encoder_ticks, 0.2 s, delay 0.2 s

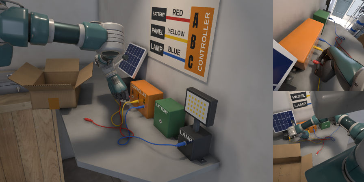R joints 81 5 -114 78 -115 92 4, 563 4 950, 37 9 -93, -10 -99 -13, 0, tips 17 36 105, 19 56 108, 6 45 62, -10 42 56, -22 42 51. Torso joints 843. Base. Camera 87 -869 1410, 48 79 -38, 86 -51 3
2972,2110,746,2940,739,3099,2097,0,17,36,105,19,56,108,6,45,62,-10,42,56,-22,42,51,843,0,0,2048

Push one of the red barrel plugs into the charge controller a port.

2972,2110,745,2934,739,3096,2092,0,21,54,94,23,38,95,6,45,62,-11,42,57,-22,42,51,843,0,0,2048
